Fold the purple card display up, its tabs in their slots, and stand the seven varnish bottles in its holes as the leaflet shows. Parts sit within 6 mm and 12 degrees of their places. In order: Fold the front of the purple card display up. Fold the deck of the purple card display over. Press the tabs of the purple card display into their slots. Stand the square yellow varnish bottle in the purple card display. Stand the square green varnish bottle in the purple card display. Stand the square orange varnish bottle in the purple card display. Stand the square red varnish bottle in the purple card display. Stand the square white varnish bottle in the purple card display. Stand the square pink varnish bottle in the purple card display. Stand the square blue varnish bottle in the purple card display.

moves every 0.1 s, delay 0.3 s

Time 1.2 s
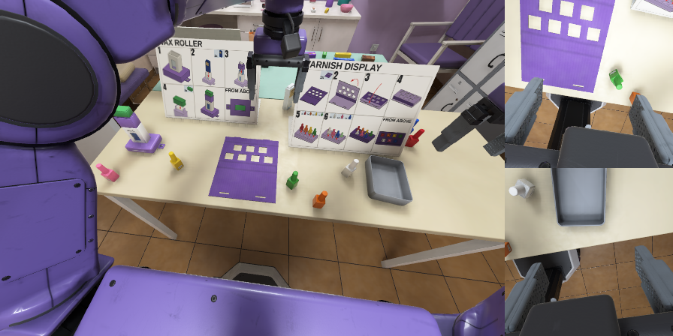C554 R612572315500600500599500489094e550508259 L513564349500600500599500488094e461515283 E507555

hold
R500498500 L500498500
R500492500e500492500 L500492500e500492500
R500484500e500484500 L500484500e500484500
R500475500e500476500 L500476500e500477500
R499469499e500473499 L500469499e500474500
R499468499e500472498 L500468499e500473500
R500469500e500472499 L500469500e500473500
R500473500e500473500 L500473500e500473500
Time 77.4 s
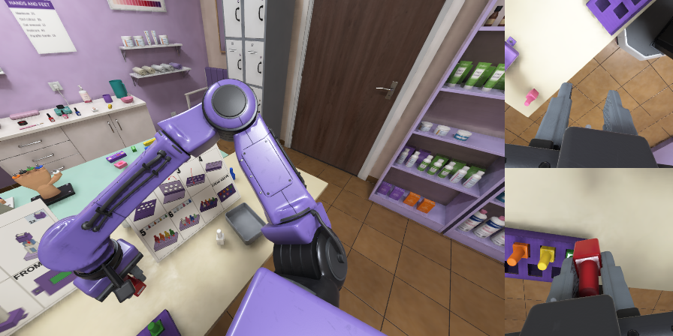C539 R427625287501600501542499591027e491532331 L404579225500600500599500489036e423533144 E438539

R474515434499513501500e464512447
R477525440499513501500e465521453
R481538450499512501500e467528459
R486545464499511501500
R492545479499509501500
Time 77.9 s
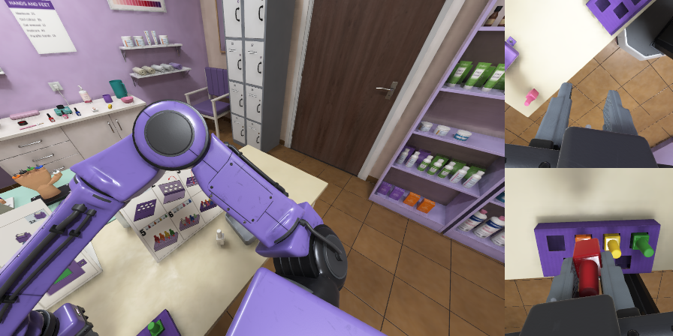C539 R416630260500600501558499581027e473533309 L404578225500600500599500489036e423533144 E438539

R496534490
R499520496
R500508498499501500500
hold
hold
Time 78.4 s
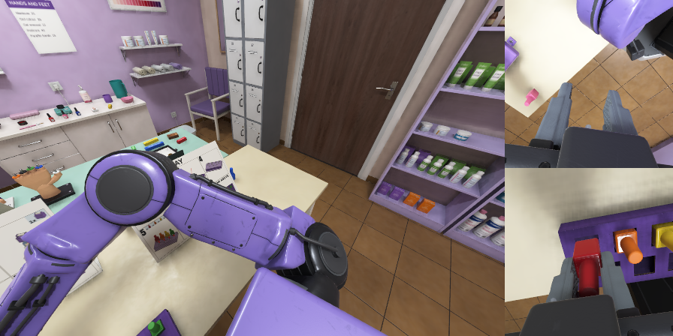C539 R411646248500600501568499573027e462543296 L404578225500600500599500489036e423533144 E438539

hold
E502500
E515504
E541511
E574520
E606528
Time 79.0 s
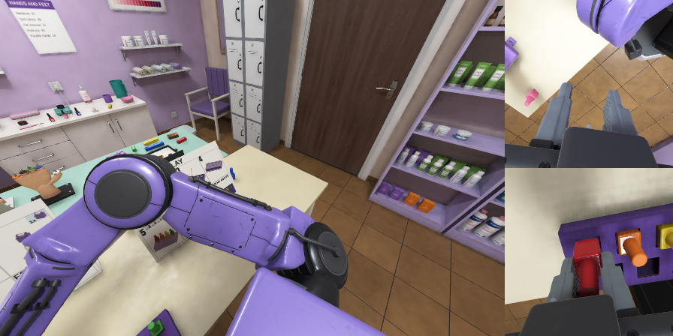C539 R411647248500600500569500572027e462545295 L404578226500600500599500488036e423533144 E438539

E630535
E645539
E648539
E640537
E620532
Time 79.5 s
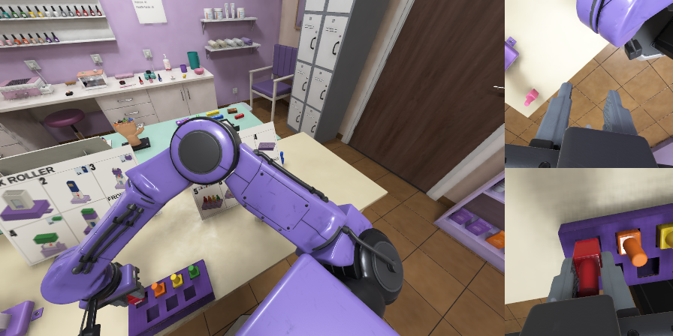C545 R425645282500600500592500539027e490543306 L410576264500600500587500450036e395531182 E461545

E591524
E556515
hold
hold
hold
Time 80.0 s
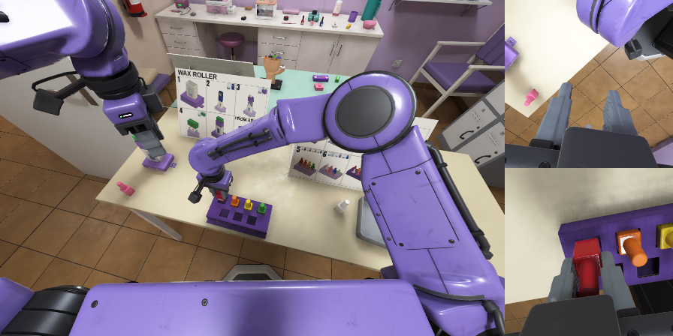C556 R476642322500600500595500470027e541539298 L453573318500600500533500406036e388528265 E502556

hold
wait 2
R500505498
R500510496
R500517496
R500521498e496512505
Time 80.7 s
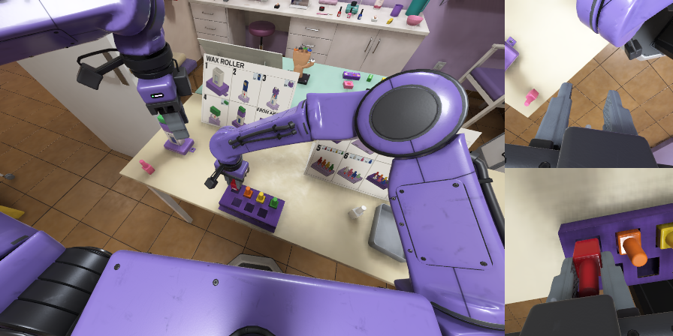C557 R485642324500600500592500461027e547539294 L461573322500600500524500403036e392528276 E507557

R500522499e499516508
R500519500e503517509
R500512500e504513507
R500506500501500500510
R500502500501500500509
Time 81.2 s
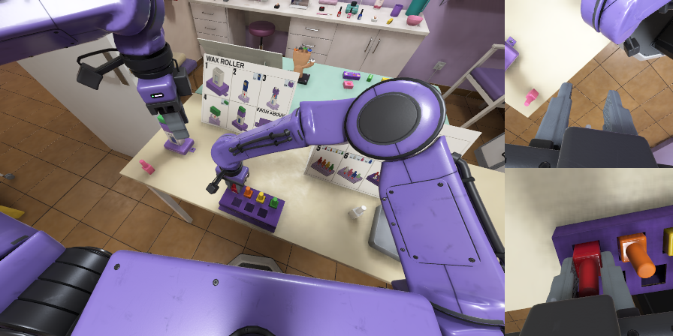C557 R485649323500600500592500461027e546543295 L461573322500600500524500403036e392528276 E507557

R500498499
R500487499
R500472500
R501455500500498500500e513477492
R502443499499496500514e519474490
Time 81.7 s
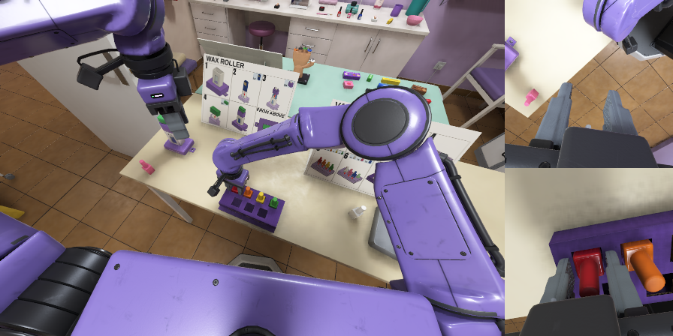C557 R484652323500600500592500461036e546546297 L461573322500600500524500403036e392528276 E507557

R510438498499491500500e527472489
R520440496500487500500e534472487
R536453493500484500500e545476487
R551470489499483499500e554482487
R562487487499484499500e560489487
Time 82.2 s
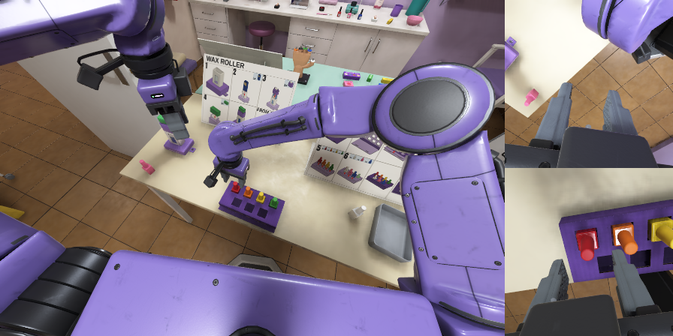C557 R485633323500600500594500465050e552536293 L461573322500600500524500403036e392528276 E507557

R567499487499486499500e562495486
R569506486499487499500e562501483
R569508486499487499500e562505480
R568509485499486500500e562508476
R568509486499487500500e561512472
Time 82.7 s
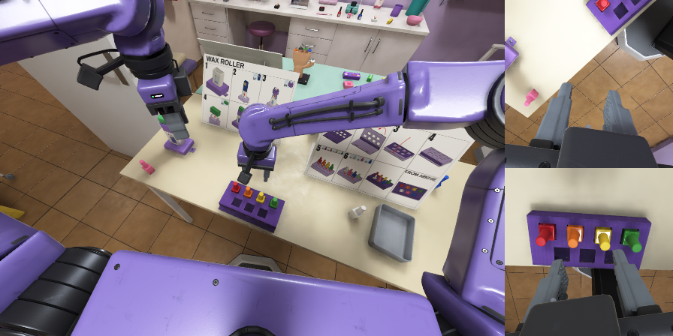C557 R506621319500600501599501487050e575529288 L461573322500600500524500403036e392528276 E507557

R569509486500487499500e560516467
R569509486500487499500e558520462
R569509486500487499500e555524457
R569509486499487499500e553529452
R569509485499487499500e549534447
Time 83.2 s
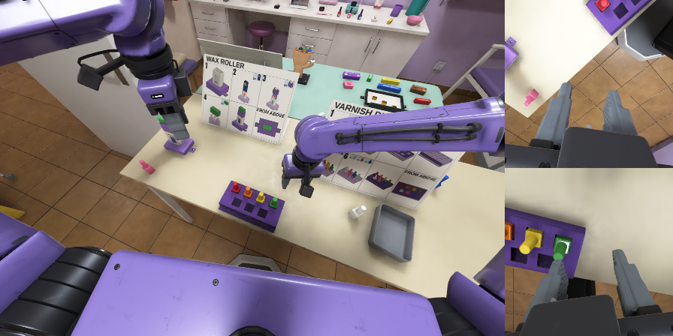C557 R538625313499600501600501508050e607534273 L461573322500600500524500403036e392528276 E507557

R568509485499486499500e545540443
R568510485500486499500e539548439
R567510486500487499500e532556438
R563514486499488499500e523561443
R555518488499489498500e514561452
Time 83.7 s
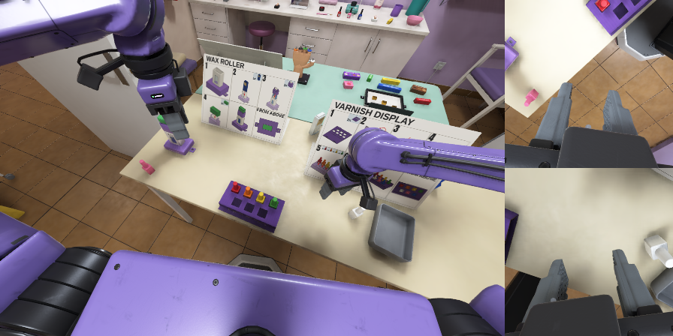C557 R567628308499600501596501527050e629550250 L461573322500600500524500403036e392528276 E507557

R540524491499491498500e506547468
R524527494e502528483
R512521497499497499500
hold
hold
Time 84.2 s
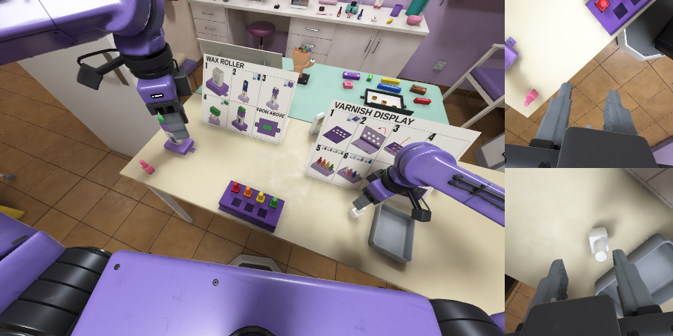C557 R589633303499600501591501542050e635570232 L461573323500600500524500403036e392528277 E507557

hold
hold
R500510499500502500500
R499519499500504500500
R499528499500505500500
R500530499500505500500
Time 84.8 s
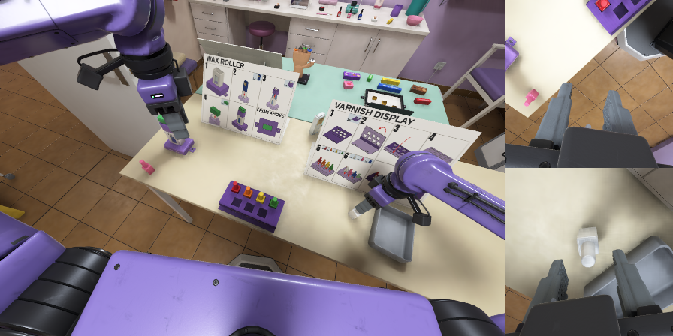C557 R593639302500600500590500544050e635574231 L461573322500600500524500403036e392528276 E507557

R500528499
R500522500
R500513500
hold
hold
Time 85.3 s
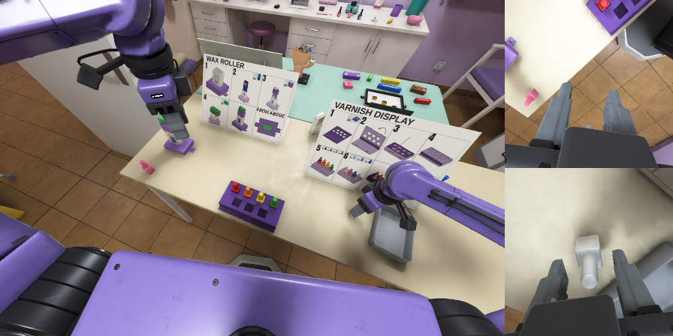C557 R592650302500600500592500538050e635570234 L461573322500600500524500403036e392528276 E507557

hold
R500500500500500500468
hold
hold
hold
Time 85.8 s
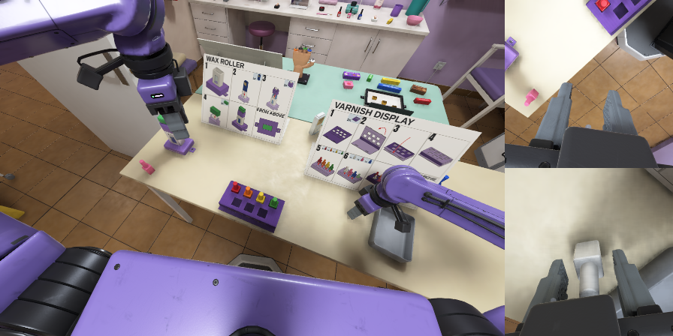C557 R592653302500600500592500538050e635570235 L461573322500600500524500403036e392528276 E507557

R500498500
R500487500
R498472500500501500500
R492457501500505500500
R482450501500509500500
R466455503500512499500
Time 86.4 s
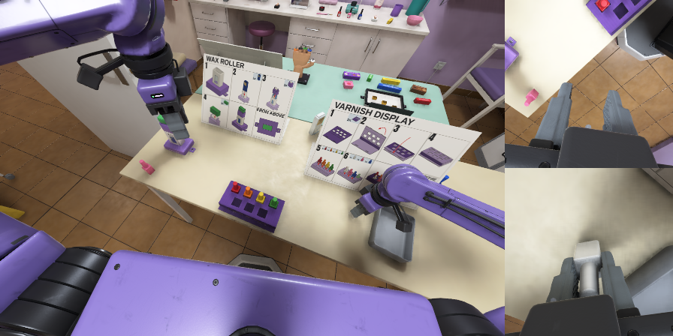C557 R592650302500600500592500538027e635570234 L461573322500600500524500403036e392528276 E507557

R450467504500514499500e489444541
R438480505500514500500e479437555
R432488506500513501500e471443560
R429492506500512501500e462449563
R429494505500512501500e456456561
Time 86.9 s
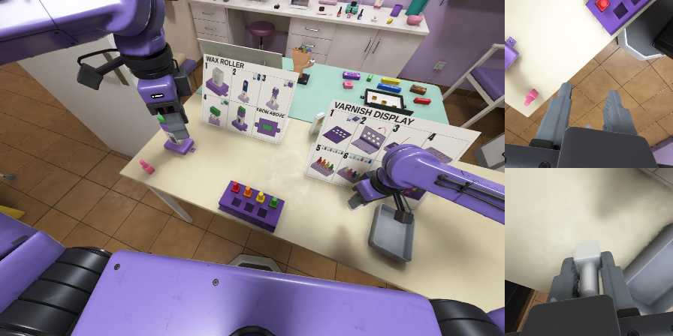C557 R580633303501600501597499524027e633562239 L461573323500600500524500403036e392528277 E507557

R428495505500512502500e450463557
R428495505500512502500e446470552
R428494505500512502500e441476547
R428494506500513501500e439480542
R428494505500513501500e437484536
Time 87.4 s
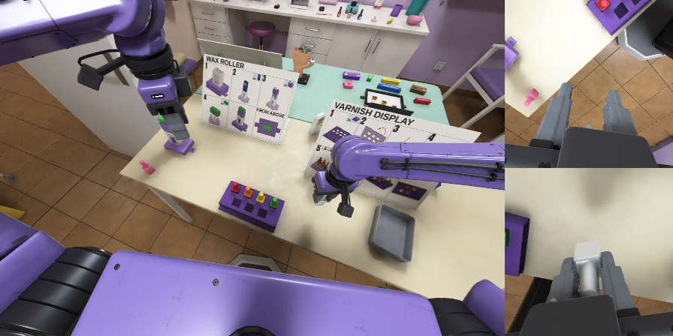C557 R551630306501600500600499506027e617539265 L461573322500600500524500403036e392528276 E507557

R427494505500513502500e436488531
R427494505501512502500e436491525
R428494505501512501500e436495521
R428498505501513501500e435500518
R430505505500513501500
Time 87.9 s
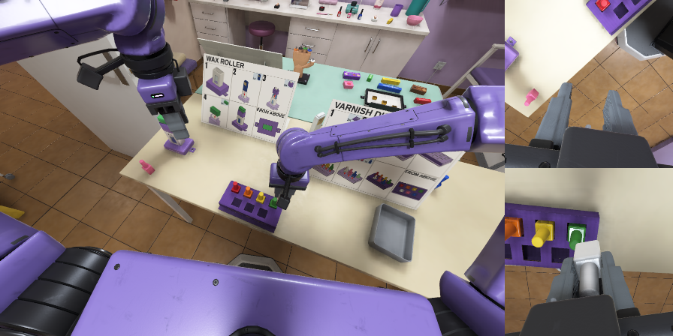C557 R521627308501600500599499487027e591530282 L461573322500600500524500403036e392528276 E507557

R439520505500513501500
R451534504500512501500
R468541502501510501500e461522512
R483538501501507502500e475520510
R493525500
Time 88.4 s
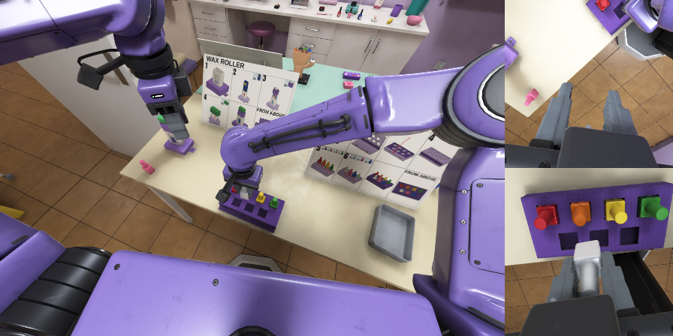C557 R491632311501600499594498467027e559532291 L461573322500600500524500403036e392528276 E507557

R498513500500502501500
hold
hold
hold
R499505500
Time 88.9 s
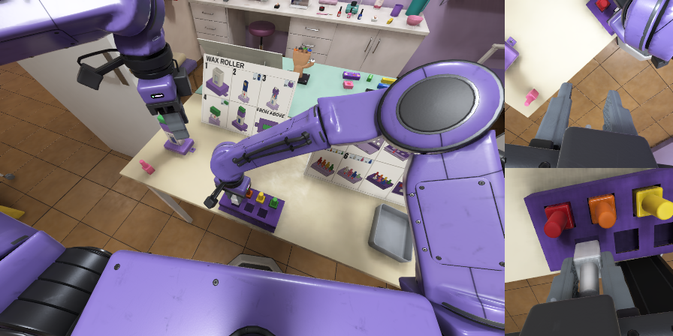C557 R486642311500600500592500461027e552537294 L461573322500600500524500403036e392528276 E507557

R499511500
R499518500
R500521500501501500500
R500521500
R500518500e496510504
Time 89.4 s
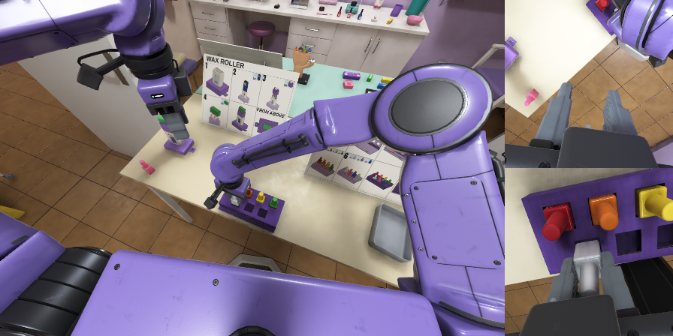C557 R486644311500600500592500461027e551538294 L461573322500600500524500403036e392528276 E507557

R500512499e499508504
R501506500500500500510e501505503
R500501500500500500509e501501501
R500500500
hold
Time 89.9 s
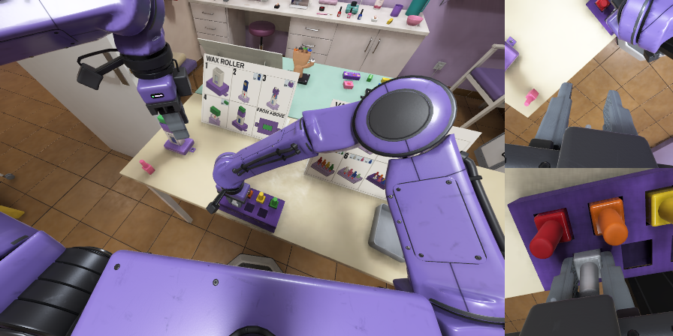C557 R486652311500600500592500460027e548542296 L461573322500600500524500403036e392528276 E507557

R500498500 L499501500500500500514
R500486500 L491507503500497500500e492512504
R501471500 L481516507500494500500e484521504
R502454500 L469526512500490500500e478529501
R504444500 L460533516500487500500e475532496
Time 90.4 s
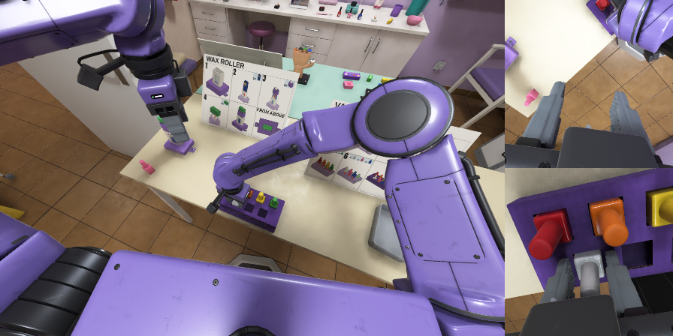C557 R486652311500600500592500460036e548543296 L461573323500600500524500403050e392528276 E507557

R517445499 L455538517500486500500e474535493
R532453499 L453539518500485500500e475537491
R550469499 L453540518500485501500e477537490
R561483499499500500500 L453540519500485501500e480538490
R569494499 L453541519500485501500
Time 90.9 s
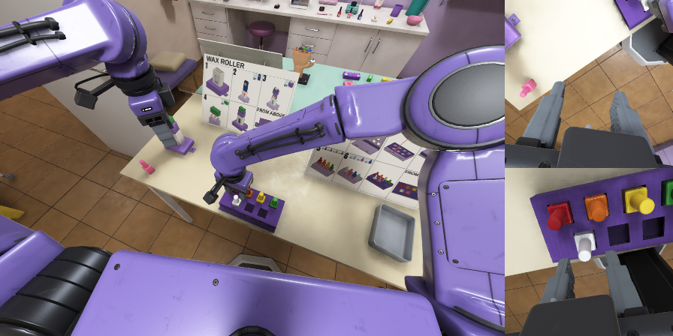C557 R489632311500600501592500460036e556533292 L446586328501600500540499408050e383539276 E507557

R571499498 L452541519500485501500
R571500498e560499477 L452541519501484501500
R571500497e560503474 L452540518501484501500
R572500498e560507470 L452540518501484501500
R572500498e557510465 L452540519500485501500
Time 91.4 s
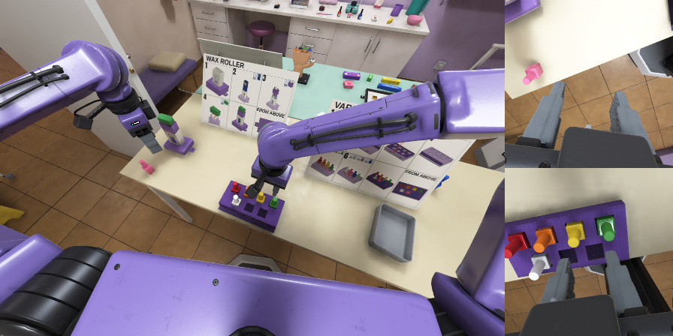C557 R515625311499600501592501460036e579526284 L426603336501600499559499419050e374555272 E507557

R571500498e554514461 L451541519500485501500
R568500498e550517460 L452541519500485501500
R558501498 L455542517501486501500
R546501498 L461543515501487501500
R528501499 L472541511501491501500
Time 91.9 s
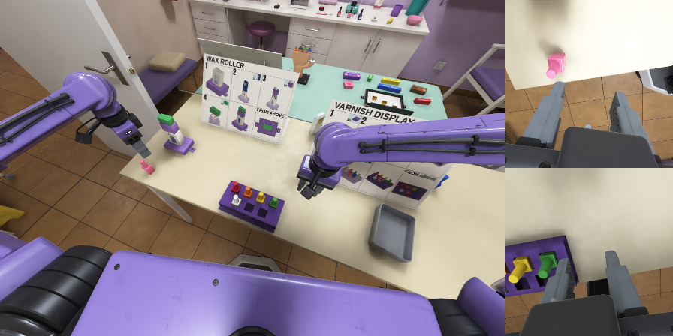C557 R545625310499600501592501460036e605529271 L405620344501600499576499435050e371566268 E507557

L483534507501494500500
R505501500 L492522504
hold
hold
hold
